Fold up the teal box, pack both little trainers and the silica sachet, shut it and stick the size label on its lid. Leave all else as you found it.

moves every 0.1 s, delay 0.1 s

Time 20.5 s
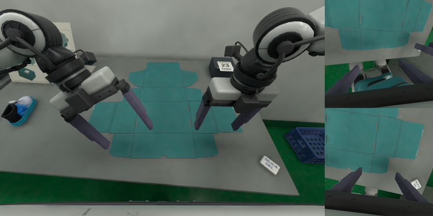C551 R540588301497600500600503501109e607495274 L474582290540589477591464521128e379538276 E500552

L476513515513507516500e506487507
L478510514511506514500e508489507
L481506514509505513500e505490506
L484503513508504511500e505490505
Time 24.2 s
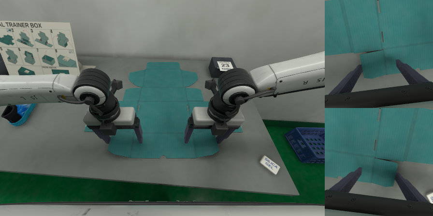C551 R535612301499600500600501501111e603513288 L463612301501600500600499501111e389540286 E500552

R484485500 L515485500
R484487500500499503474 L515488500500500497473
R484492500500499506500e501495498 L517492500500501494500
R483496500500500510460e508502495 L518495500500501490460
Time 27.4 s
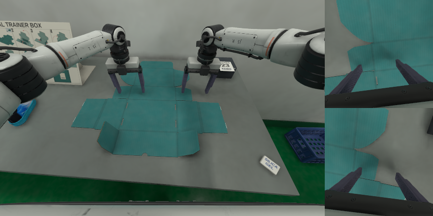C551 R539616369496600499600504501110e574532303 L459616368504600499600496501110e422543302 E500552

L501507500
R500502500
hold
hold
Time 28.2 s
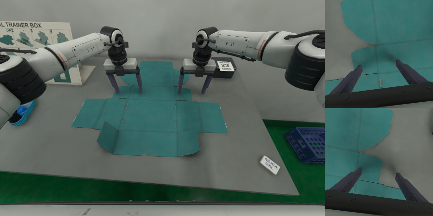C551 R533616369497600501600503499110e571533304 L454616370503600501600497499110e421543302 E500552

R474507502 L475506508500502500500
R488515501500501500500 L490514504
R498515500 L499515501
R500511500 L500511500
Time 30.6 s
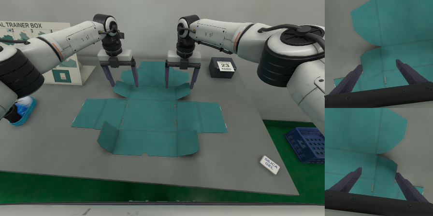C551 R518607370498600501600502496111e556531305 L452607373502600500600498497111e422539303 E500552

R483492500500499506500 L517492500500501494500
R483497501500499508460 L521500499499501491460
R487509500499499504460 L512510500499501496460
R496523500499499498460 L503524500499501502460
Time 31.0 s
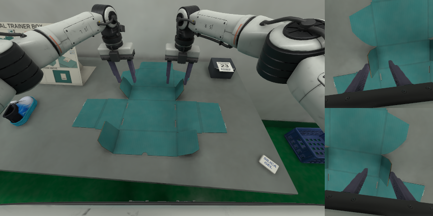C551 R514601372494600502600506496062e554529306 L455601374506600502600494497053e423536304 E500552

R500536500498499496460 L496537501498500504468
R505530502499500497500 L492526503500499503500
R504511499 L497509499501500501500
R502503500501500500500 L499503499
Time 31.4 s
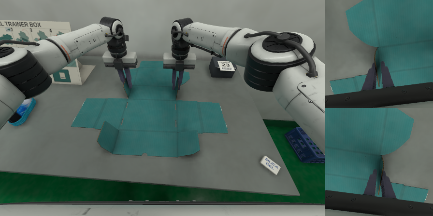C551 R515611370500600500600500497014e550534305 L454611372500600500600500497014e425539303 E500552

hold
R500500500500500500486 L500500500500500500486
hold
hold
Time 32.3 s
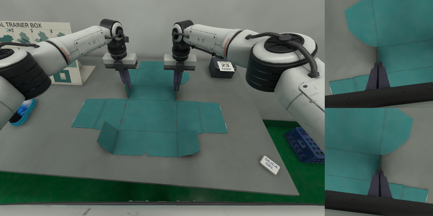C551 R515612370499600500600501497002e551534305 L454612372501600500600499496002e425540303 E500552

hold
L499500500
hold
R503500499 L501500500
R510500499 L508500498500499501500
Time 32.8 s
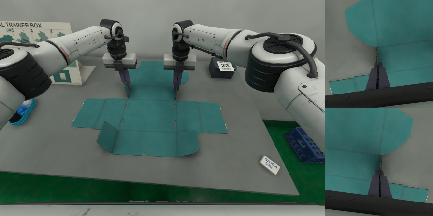C551 R516612370499600500600501496002e552534305 L454612372501600500600499496002e425540303 E500552

R519500498500498499500e518491501 L517499495500498501500
R524500498 L522499494500498501500
R524500498500498499500 L522500495500498501500
R523500499500498499500 L521500495
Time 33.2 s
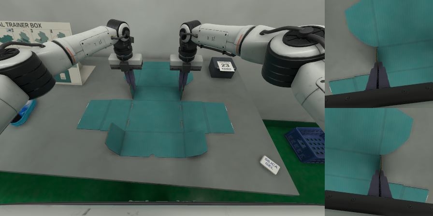C551 R524612369499600500600501499002e561531305 L463612370500600500600500499002e428540303 E500552

R521500499500498499528 L519500495500498500500
R514499499 L512500496
hold
R501500500
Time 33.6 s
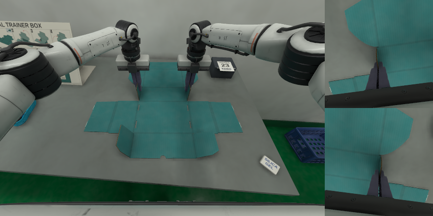C551 R530612369500600501600500500015e566530305 L468612369500600501600500500002e430540304 E500552

hold
hold
R498498499500500502510
R491488500500500508500
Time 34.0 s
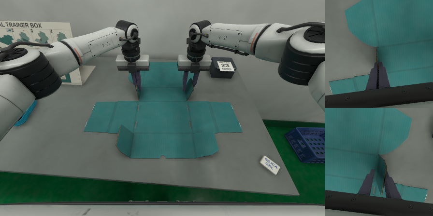C551 R530612369499600500600501500040e567530304 L468612369500600500600500500002e430540304 E500552

R483478500500500515500
R477482500500500518500
R474493500500500518500
R474504500500500518500
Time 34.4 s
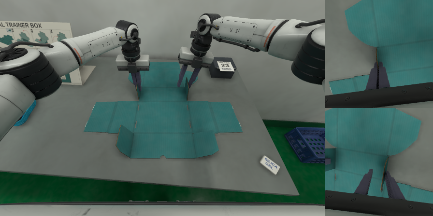C551 R522605369478598500598522501040e572529304 L468612369500600500600500500002e430540304 E500552

R476511500500500516500
R481516500500500512500
R485519500500500507500
R490519500
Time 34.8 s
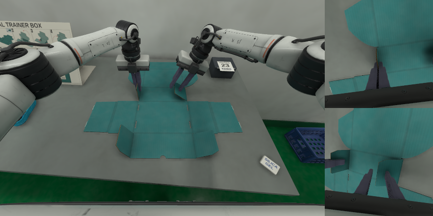C551 R512611369458591500591542501040e575537303 L468612369500600500600500500002e430540304 E500552

R494515500
R501499500500500496500
R509483500500500492500
R518476500500500487500
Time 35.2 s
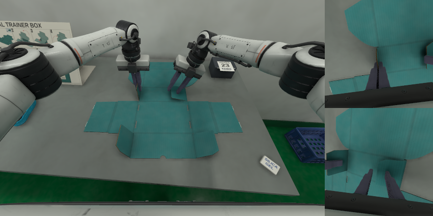C551 R512613369461592500592539501040e573538304 L468612369500600500600500500002e430540304 E500552

R527480500500500483490
R539492500500500483500
R547503500500500485500
R534505500500500491500
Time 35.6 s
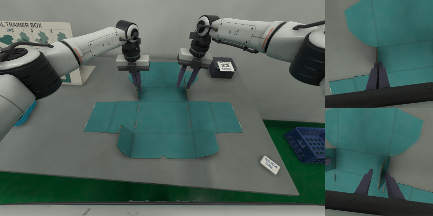C551 R526607369484599501599516501040e572529304 L468612369500600500600500500002e431540304 E500552

hold
hold
R499500500
hold
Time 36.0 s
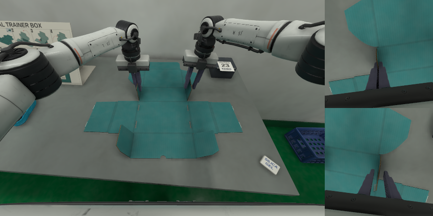C551 R531608369489599501599511501030e574529303 L468612369500600500600500500002e430540304 E500552

hold
R500500500
hold
hold
L501500500
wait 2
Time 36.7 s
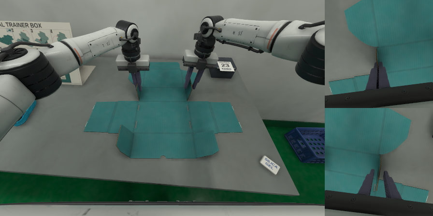C551 R531608369489599501599511501030e574529303 L468612369500600500600500500002e430540304 E500552

hold
R498508500500500500484
R497515500500500500470 L500500500500500500528
R498512499
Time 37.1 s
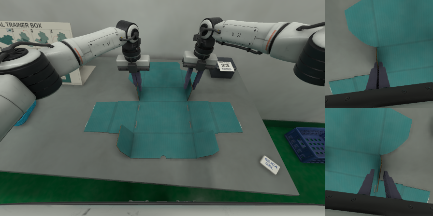C551 R531610369489599501599511501030e574529304 L468612369500600500600500500002e431540304 E500552

hold
hold
hold
hold
L502497500500500499510
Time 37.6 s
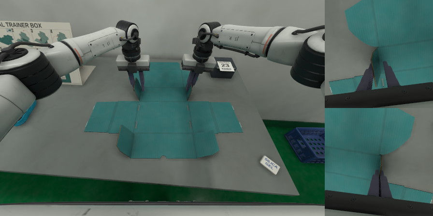C551 R531612369489599501599511501002e573531304 L468612369500600500600500500030e431540304 E500552

L508487500500500493500
L516478500500500486500
L522483500500500482500
L525494499500500481500
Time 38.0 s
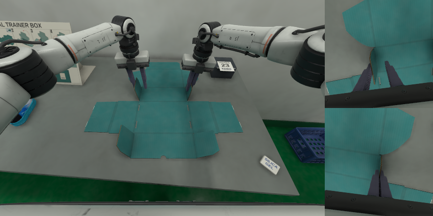C551 R531612369489599501599511501002e573531304 L472607369511599501599489500040e427539303 E500552

L525504499500500482500
L523510500500500484500
L520516500500500488500
L516520500500500493500
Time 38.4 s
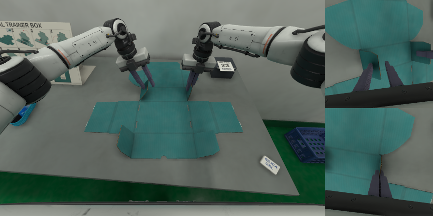C551 R531612369489599501599511501002e573531304 L482607369536593501593464500040e423545302 E500552

L511520500
R500500500500500500528 L506515500
L497493500500500503500
L488470499500500507507
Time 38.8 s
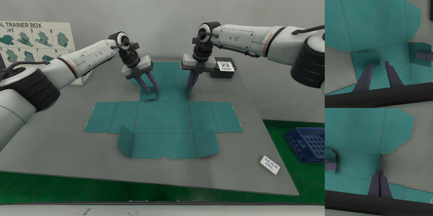C551 R531612369489599501599511501002e573531304 L487615369541591501591459500040e425548302 E500552

L481461494500500509500
R500498500 L479464487500500509515
R501493500 L478470480500500508500
R502485500 L478476473499500506497
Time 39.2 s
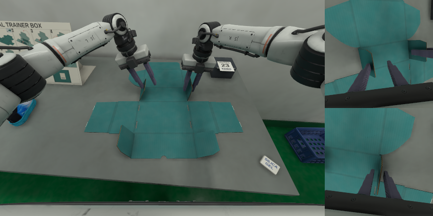C551 R531611369489599501599511501030e573530304 L479599365530596501596470500055e417539301 E500552

R503470499 L480486466499500503500e463491487
R505460495499500500509 L483494460499500500494e458496482
R507469480499500499500e521474491 L485498457499500498500
R507487463500500498519 L485499457499500497497
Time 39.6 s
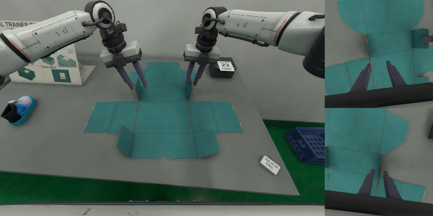C551 R532599368489599501599511501030e575524302 L472593352526597501597474500049e404536296 E500552

R508499453 L486498457499500497500
R508503450499500499517 L486498457499500497497
R508503449499500498500 L486498457499501497500
R508504448499500498510 L485499457499501497500
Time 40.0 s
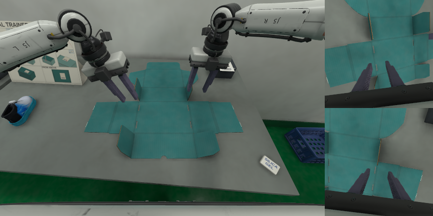C551 R536597347492600501600508501060e595515293 L465593331530595502595470501043e384537282 E500552

R508504448499500498500 L486499457499500497500
R508503449499500498510e523491481 L487500457499500497497
R508504449e520491481 L490506458499500495500
R507506450499499499504 L495513461499501494496
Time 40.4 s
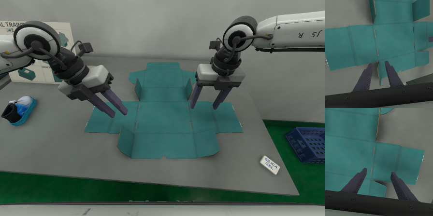C551 R539598325495600501600505500080e606511284 L459593312534594502594466500040e372538267 E500552

R505514455499499499500 L503522471499501495500
R504524462499500499500 L510531482499500497494
R501535470 L514538492
R500539476499500499500 L516537498
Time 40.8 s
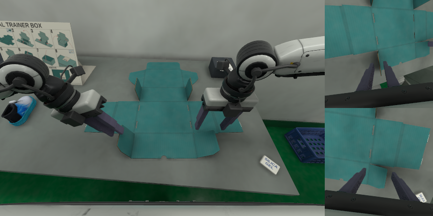C551 R542604308496600501600504501084e610512281 L460602301540592501592460500030e369541261 E500552

R499526486 L511523500
hold
L500500500
hold
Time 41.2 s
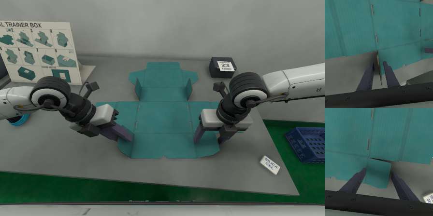C551 R541615301497600501600503501084e610517283 L465612301540592501592460501030e372546264 E500552

hold
hold
R500500500 L501501500500500500484
L503502499500500500470
hold
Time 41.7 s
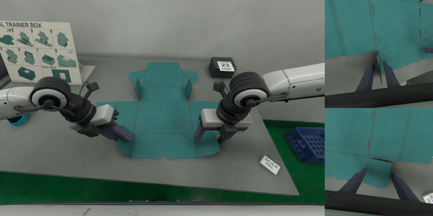C551 R541615301497600500600503501084e610517283 L465612301540592501592460501026e372546264 E500552

hold
hold
hold
R496499499
R491498499
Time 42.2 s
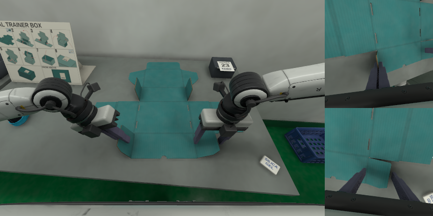C551 R541615301497600500600503501084e609517284 L465612300540592501592460501002e372546265 E500552

R491493500
R492487500e496490501
R491484500e494488501
R490484500500500500494
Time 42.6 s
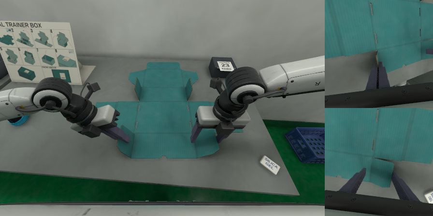C551 R537611301497600501600503501084e607515285 L465612300540592501592460501002e372546265 E500552

R490485500
R489487500500500501478
R487491500500500503500
R483496500500500506475
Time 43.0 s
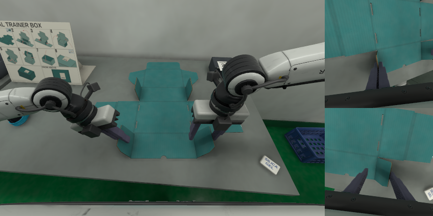C551 R533605301496600501600504501063e605511286 L465612300540592501592460501002e372546265 E500552

R482500500500500508500
R482501501500500510493
R480502500500499513500
R477503500500499515500
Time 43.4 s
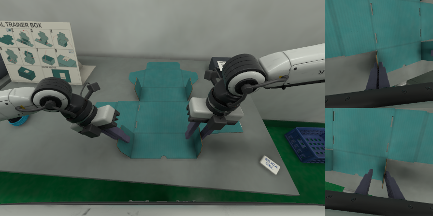C551 R525604301483599500599517501040e605513286 L465612300540592501592460501002e372546265 E500552

R477507500500500516500
R478511500500500516500
R481516500500500512500e503516501
R485519500500500507500
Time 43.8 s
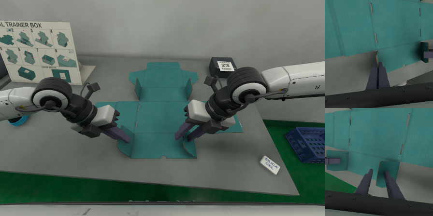C551 R515608301461592500592539501040e610521284 L465612300540592501592460501002e372546265 E500552

R489519500
R494514500
R502498500500500496500
R509482500500500492500
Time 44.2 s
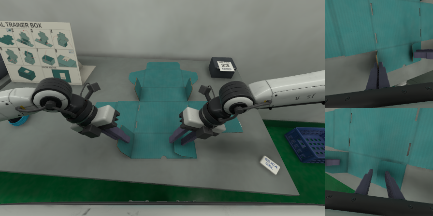C551 R512614301460592500592540501040e608524287 L465612300540592501592460501002e372546265 E500552

R518477500500500487500
R526481499500500484490
R539492500500500483500e499480495
R547503500500500484500e505489492
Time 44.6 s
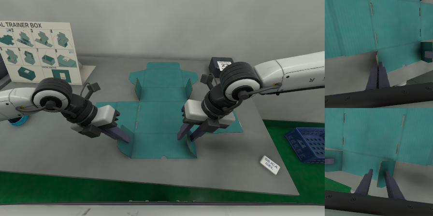C551 R521606301477597501597523501040e606517287 L466612300540592501592460501002e372546265 E500552

R533505500499500490500e505495494
R512502500
R501500501500500499500
R500500500
